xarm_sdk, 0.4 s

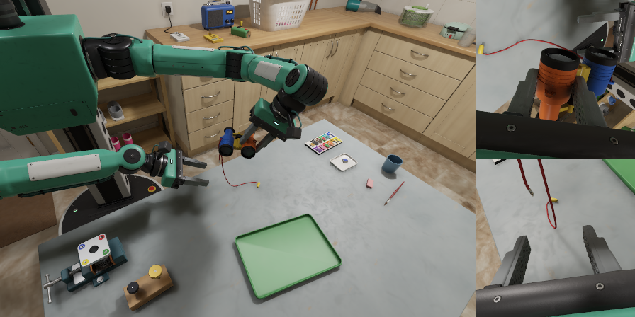R 467 402 107, 18 88 -43, 97 -23 -5, 60. L 516 528 230, -25 -43 -87, -41 -76 50, 39. Camera 934 281 637, -64 33 -69, 41 91 5
right.set_servo_cartesian([467.1, 401.7, 107.0, -173.1, -64.2, 70.5])
right.set_gripper_position(460)
left.set_servo_cartesian([516.3, 527.6, 230.1, 150.1, 0.5, -28.7])
left.set_gripper_position(298)

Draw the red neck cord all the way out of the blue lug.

right.set_servo_cartesian([467.0, 401.6, 107.0, -173.1, -64.2, 70.5])
left.set_servo_cartesian([516.3, 527.5, 230.3, 150.0, 0.5, -28.7])
left.set_gripper_position(202)
